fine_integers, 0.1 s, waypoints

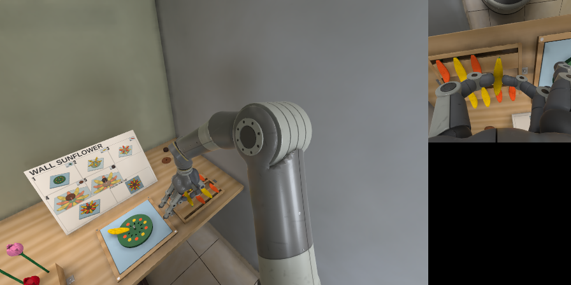R 527 200 72, -2 2 -100, -44 90 3, 13, tips 0 -22 158, 30 114 166, 0 15 158, -30 112 168. Base. Camera 27 145 751, 80 -10 -60, -13 -99 0
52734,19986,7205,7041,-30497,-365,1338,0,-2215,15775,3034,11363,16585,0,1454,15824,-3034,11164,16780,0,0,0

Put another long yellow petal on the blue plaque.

50595,23353,7905,-1433,-31088,-202,32,0,-1871,15586,3034,10318,17266,0,1183,15786,-3034,10772,17011,2,0,3
